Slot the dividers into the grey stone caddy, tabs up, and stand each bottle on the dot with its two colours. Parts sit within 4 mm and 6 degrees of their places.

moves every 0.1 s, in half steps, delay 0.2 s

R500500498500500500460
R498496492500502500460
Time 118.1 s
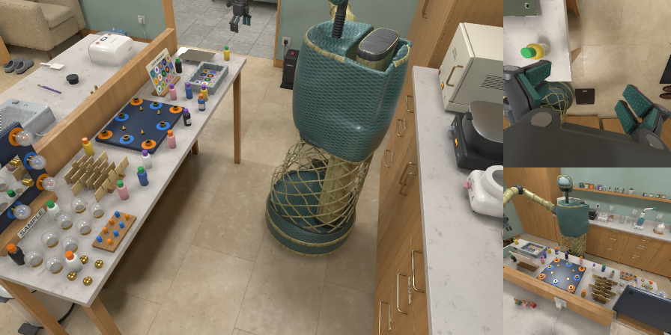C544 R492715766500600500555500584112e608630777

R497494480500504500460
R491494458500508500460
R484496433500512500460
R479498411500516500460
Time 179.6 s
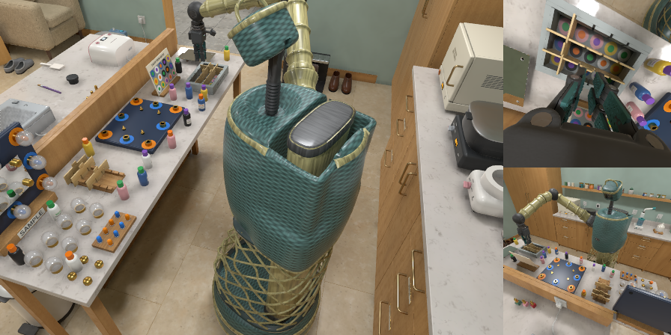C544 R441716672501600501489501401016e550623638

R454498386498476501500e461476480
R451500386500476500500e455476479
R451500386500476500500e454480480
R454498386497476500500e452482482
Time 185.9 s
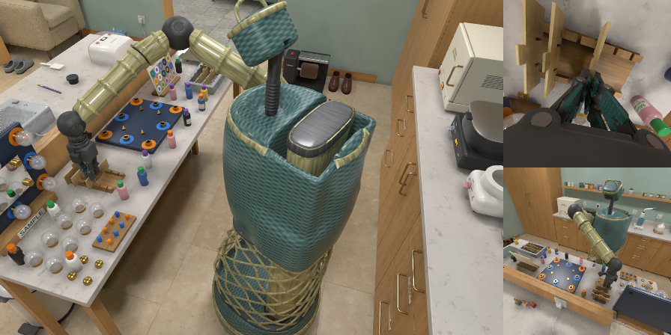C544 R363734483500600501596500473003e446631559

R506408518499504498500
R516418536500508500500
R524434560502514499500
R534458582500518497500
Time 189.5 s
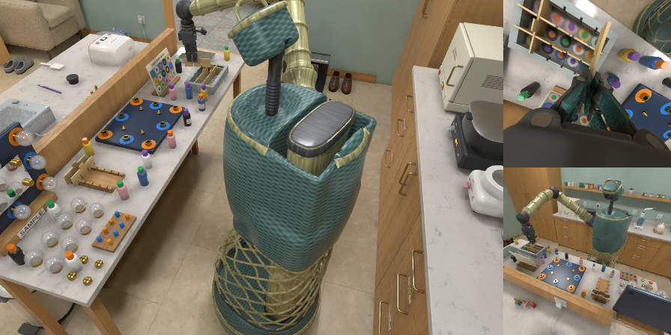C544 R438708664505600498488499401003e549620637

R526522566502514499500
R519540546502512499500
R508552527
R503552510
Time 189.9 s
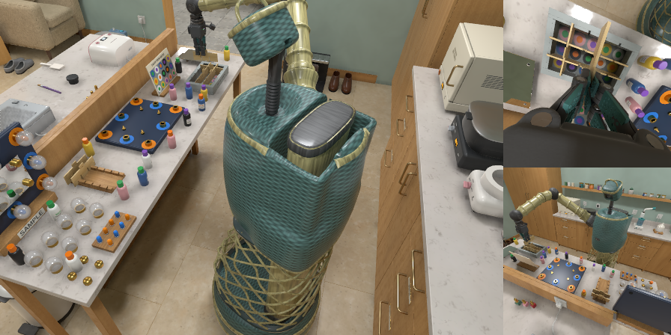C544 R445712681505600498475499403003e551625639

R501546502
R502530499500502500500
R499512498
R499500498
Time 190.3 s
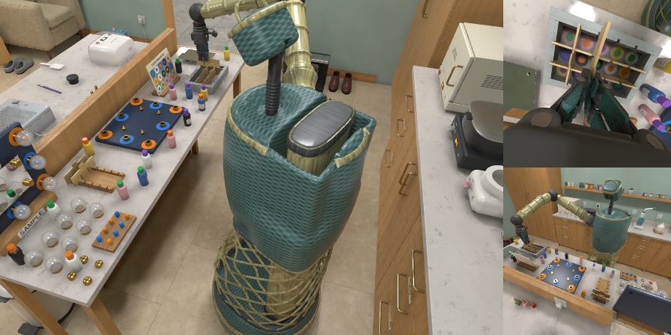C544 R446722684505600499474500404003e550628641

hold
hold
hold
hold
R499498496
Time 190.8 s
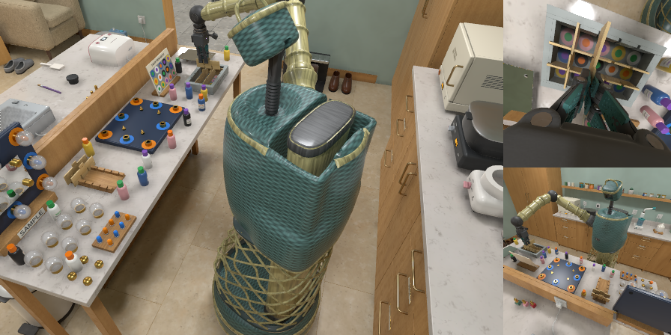C544 R446723684505600498473500404003e550628641

hold
hold
hold
hold
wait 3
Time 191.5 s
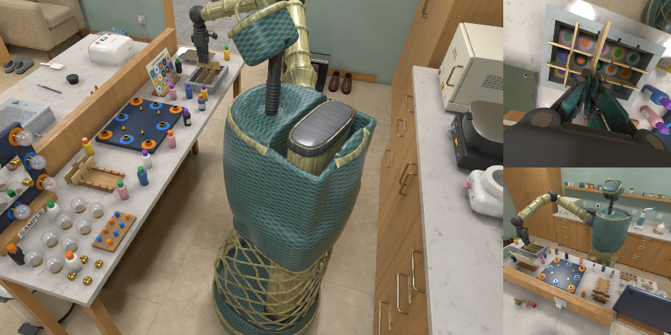C544 R446723683505600498473500404003e550628641

hold
R500504500500498500500
R500510500
R502514499
R502516499
R502518499
R499516498
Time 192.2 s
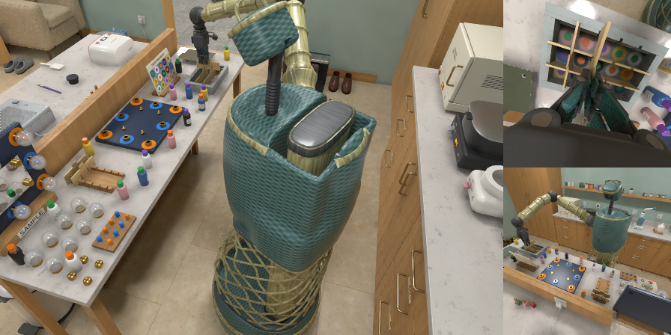C544 R446725684505600498474500404003e550630642

R497512500
R496506501
R497506500501500502500
R499510498
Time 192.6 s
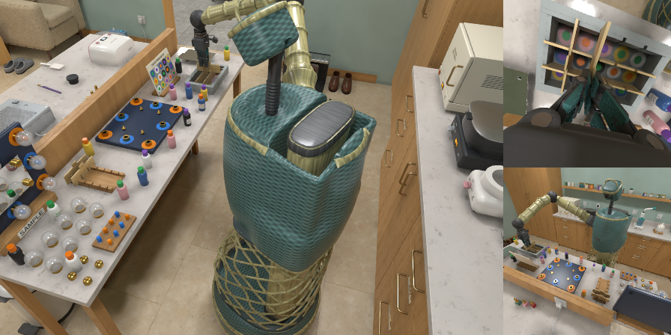C544 R446729684505600498474500404003e549631643

hold
R500504500
hold
hold
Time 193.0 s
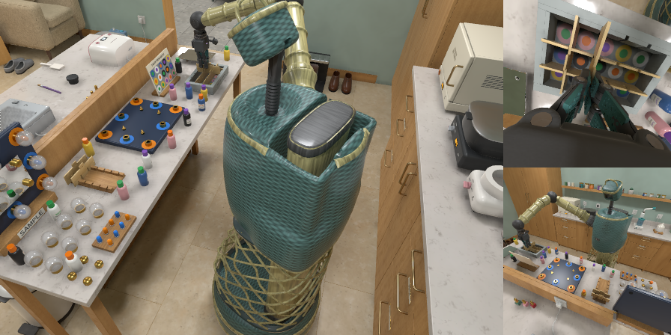C544 R446730684504600499473500404003e549631643

R503502498502500503500
R503506498503500508500
R503514498503500508500
R502518499
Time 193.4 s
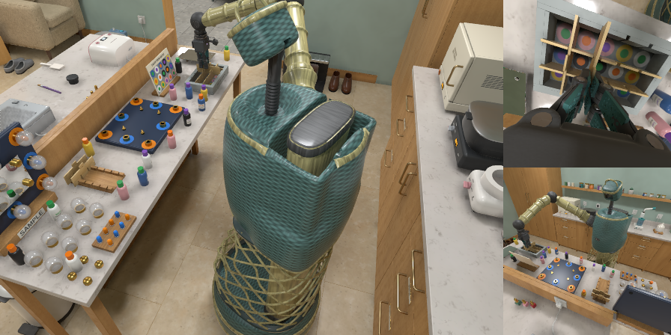C544 R446731684502600500473500404003e551631643

R500524500
R499526498
R500520500
R502512499
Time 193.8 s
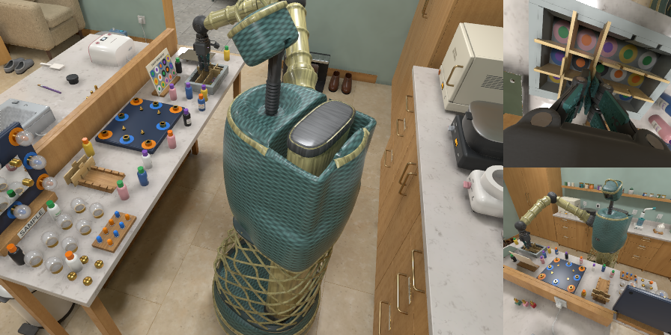C544 R446736683500600501473501404003e551633644

R500504500
hold
hold
R500502500500500500510
hold
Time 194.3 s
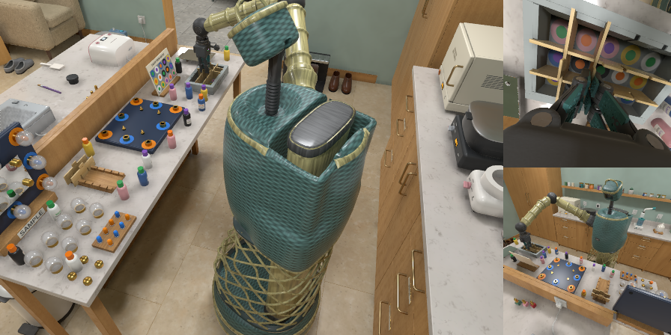C544 R447737683500600500473500404003e551634644

hold
hold
R498486497
R498464497
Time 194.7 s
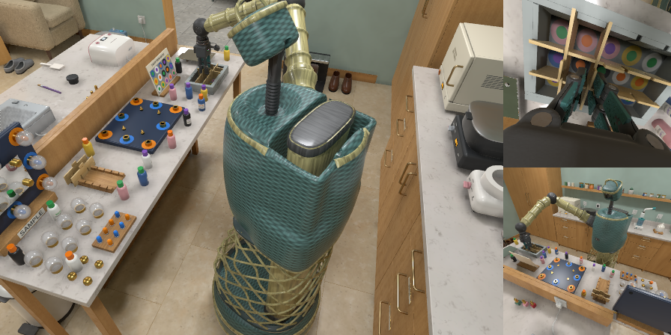C544 R447738684500600500473500404016e551634644

R499440498e507474487
R502422499
R497420492500498500500
R491432482500496500500
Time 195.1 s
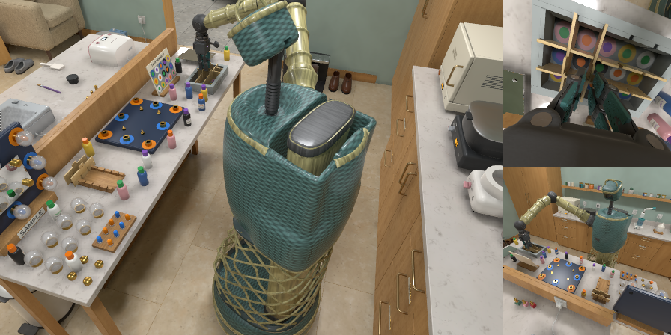C544 R447729684500600500473500404016e553629642

R481456464500492500500
R469480441500488500500
R458494418500482500500
R453500405500478500500
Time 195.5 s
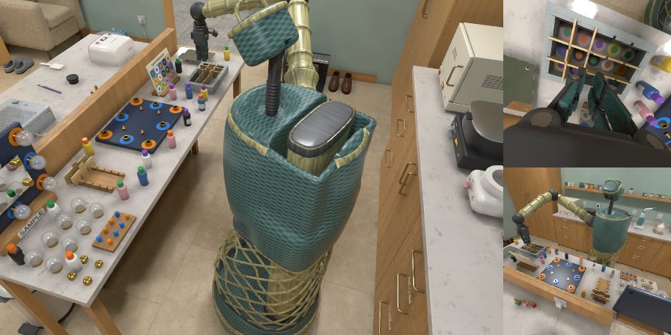C544 R444717678500600501478500403016e553625639

R449500397500476500500
R448500396499476498500
R447500394499476498500e451476480
R446500393500476500500
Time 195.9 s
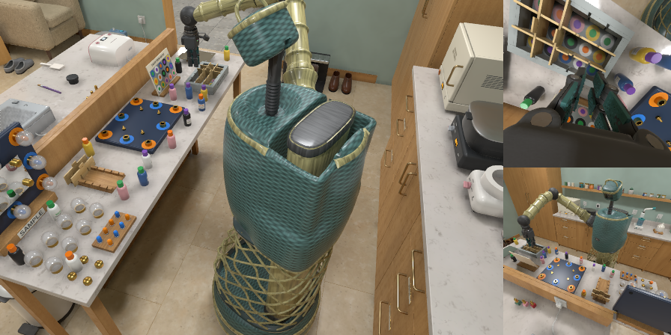C544 R434717658500600501494501400016e545621636

R446498393498476501500
R447498394498476501500
R448498398498476501500
R448500396500476500500
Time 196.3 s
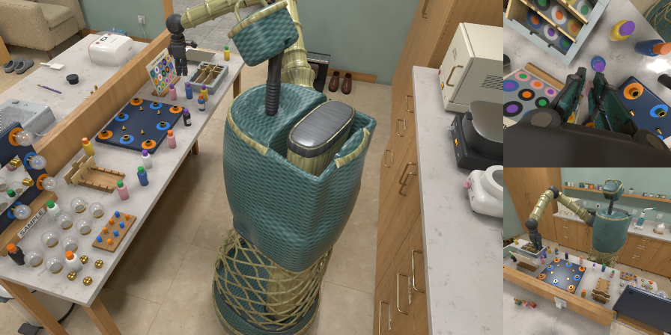C544 R422716635500600501512501401016e534617632

R447500394500476500500
R447500394498476501500
R448498396498476501500e436490467
R448500396498476501500
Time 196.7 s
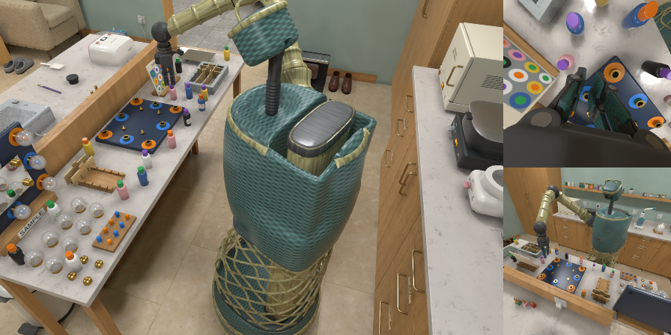C544 R411717613500600501529501404016e520614626

R445498395500476500500
R447500397500476500500
R448500396498476501500
R448500396497476500500
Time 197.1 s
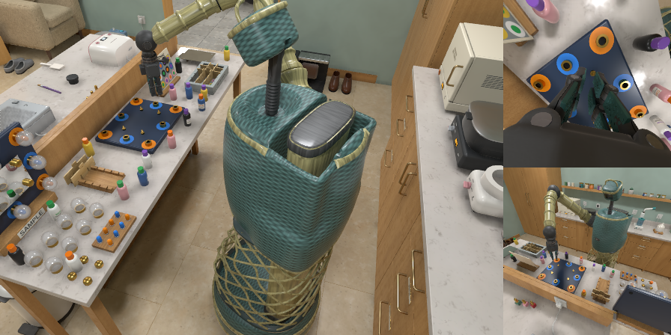C544 R399716590500600501546501411016e505613618

R448498396498478501500e430502453
R447500394498476501500e429502449
R447500394500476500500
R447500397500476500500
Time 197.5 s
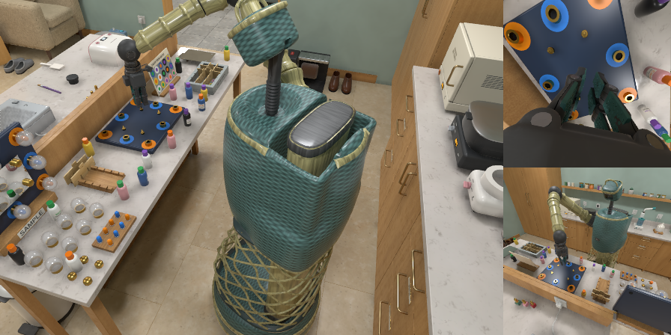C544 R388716568500600500561500421016e490614608

R449500397498476501500
R449500397498476501500
R448500396498476501500e435516437
R447500394498476501500
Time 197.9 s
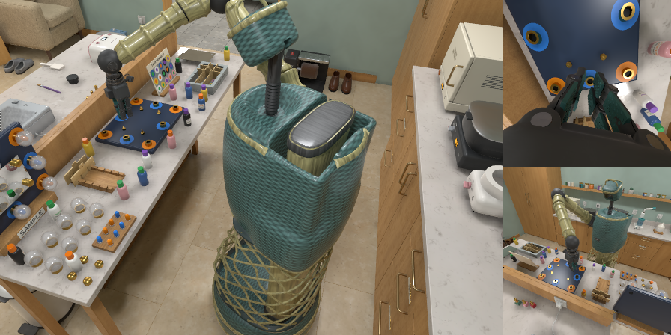C544 R377716546500600500574500433016e475617597

R448500396501476502500
R449500397501476502500
R448500396498476501500
R448500396498476501500e442528426
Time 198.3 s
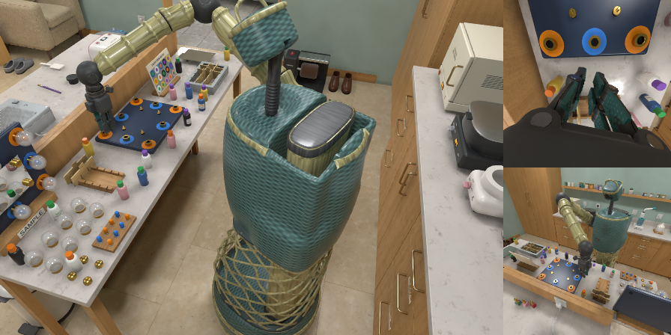C544 R366716523500600501585500448016e461622582

R449500400498478501500e448524421
R454500404500478500500e452530423
R460510417501482502500e458534434
R466524435500486503500e463534447
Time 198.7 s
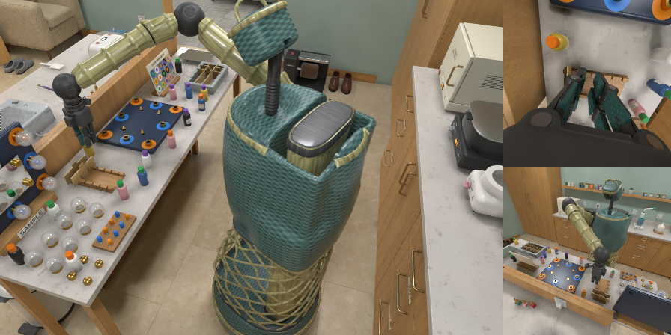C544 R355716501500600500593500463016e449628565

R477536455498490501500e471532464
R487538474498494501500
R494530489
R499516498
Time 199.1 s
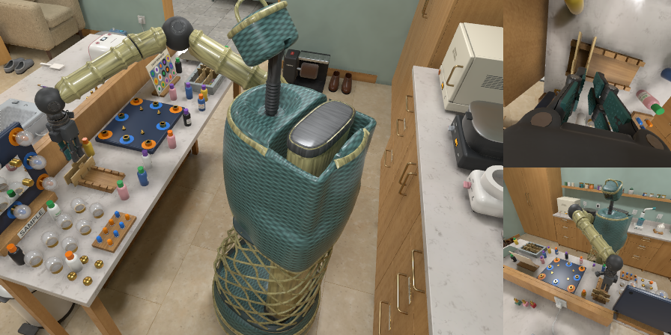C544 R348722488500600500596500472016e443635556

hold
R500500500500498500500
hold
hold
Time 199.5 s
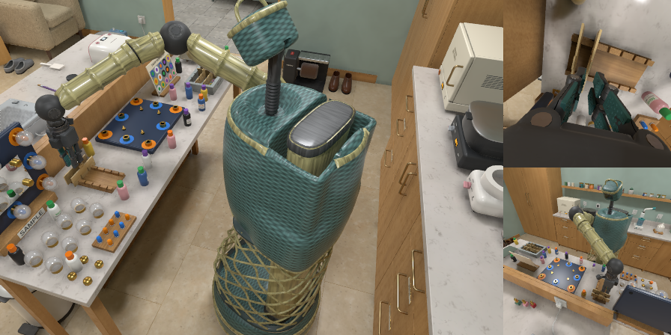C544 R348725488500600500596500473016e442636556

hold
hold
R501516502
R500534503501502502500
R498548501
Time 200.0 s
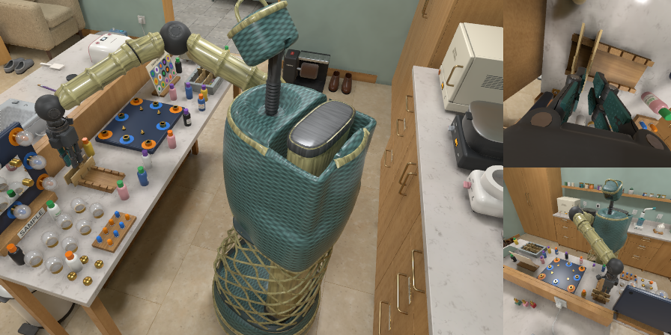C544 R348725488500600500596500474016e442637556

R500554497
R502548496
R502532499
R500514500
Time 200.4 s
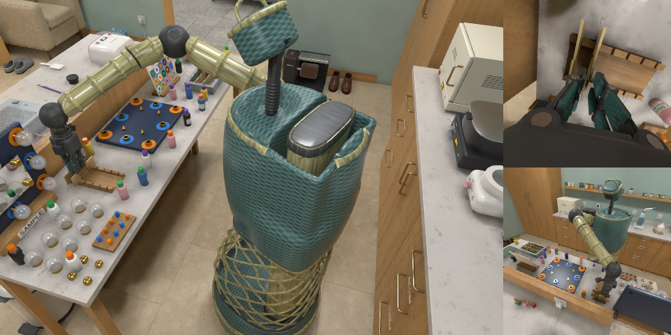C544 R348736488500600500596500473016e440642556

R500504500
hold
hold
hold
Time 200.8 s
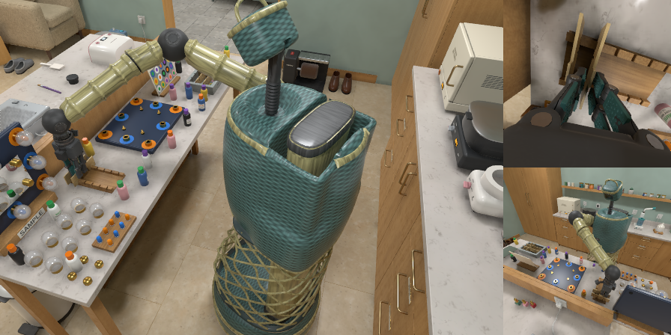C544 R348739488499600500596501473016e439643556

hold
R501500502
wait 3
R500500500502500499484
hold
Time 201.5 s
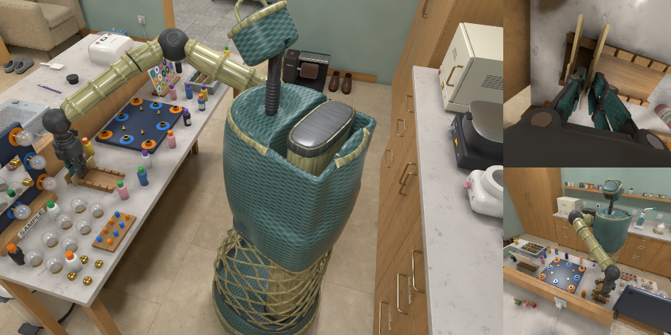C544 R348739488499600500596501473016e439643557

hold
hold
R500498500
hold
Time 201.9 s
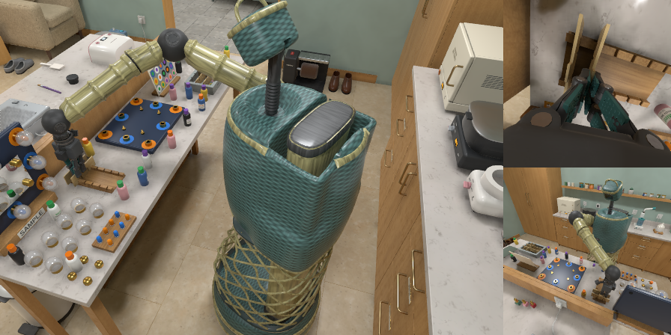C544 R348739488500600501596500473003e439643556

R500488500
R500468500e509482498
R500444500e513470497
R502422499e517464499
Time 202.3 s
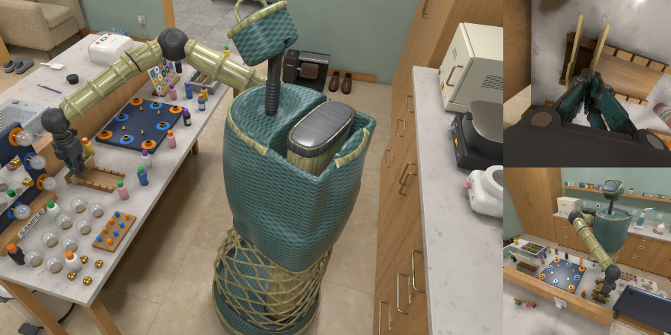C544 R348736488500600501596500473003e440641556

R504410505e521458504
R508408517499502498500e524456511
R517416535499508498500
R529434556500514500500
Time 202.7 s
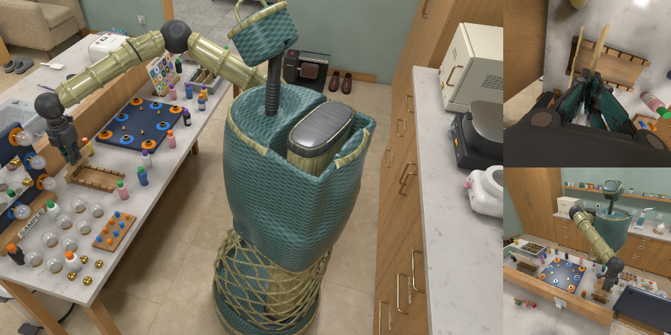C544 R349718489500600501596500472003e444632557

R540458576500518500500
R546480591500522497500
R550496596500524497500e551468572
R550502598500524497500e556466568
